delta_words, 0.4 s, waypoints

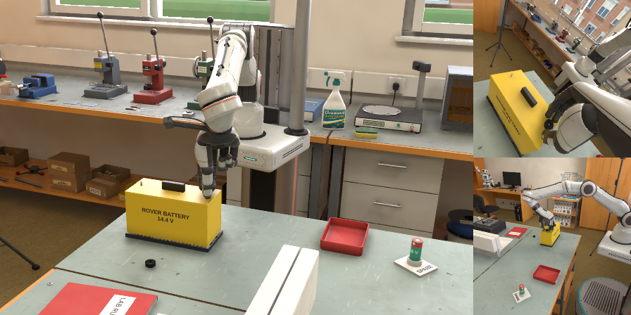R -64 526 1264, -1 100 0, -6 0 100, 27, tips 21 42 177, 34 90 178, 8 90 178, -14 58 90, -30 55 82. Base. Camera 686, 1 33 94, 100 -2 0

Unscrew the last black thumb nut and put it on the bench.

R left 1 down 1 cw 39 tipright 1 open 3t500499500i500502501m500502500r500499504l500501502 B500500500
